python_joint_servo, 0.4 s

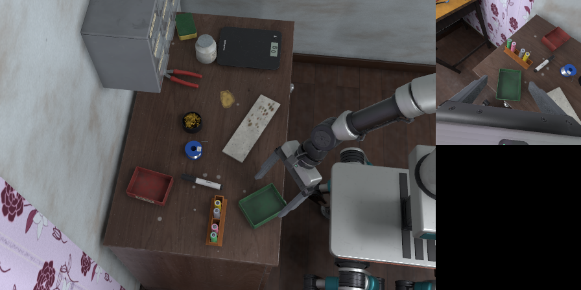R joints -6 13 0 126 51 20 -74, 510 119 122, 43 31 -85, 57 -82 -1, 117. Torso joints 160. Camera 577 608 1425, 7 -43 -90, -99 -12 -2
arm.servo_j([-0.101, 0.229, -0.009, 2.192, 0.890, 0.352, -1.295])
arm.gripper.move(0.117)
torso.move(0.160)

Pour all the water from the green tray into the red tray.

arm.servo_j([0.075, 0.324, 0.154, 2.219, 1.237, 0.272, -1.735])
arm.gripper.move(0.114)
